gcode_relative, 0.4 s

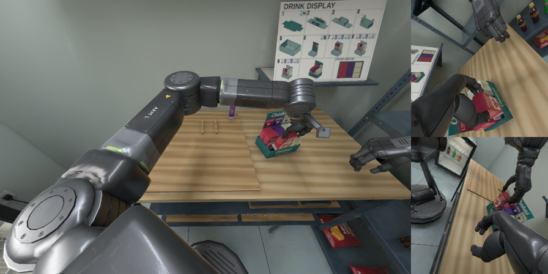R 587 -249 133, 0 -1 -100, -26 97 -1, 31, tips 15 24 124, 24 70 126, 7 70 126, -10 40 66, -22 39 60. L 580 -6 168, 15 20 -97, -77 64 1, 43, tips 15 -16 124, 24 -74 125, 6 -74 125, -10 -43 56, -22 -42 51. Base. Head 35 43. Camera 77 46 542, 58 41 -70, 57 -82 -2

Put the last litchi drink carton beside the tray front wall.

T1 G91 G1 X-0.4 Y-0.1 Z0.1 A0.0 B0.0 C0.0 S30.9
T2 G91 G1 X6.3 Y14.2 Z-8.7 A0.6 B-0.8 C0.0 S28.3
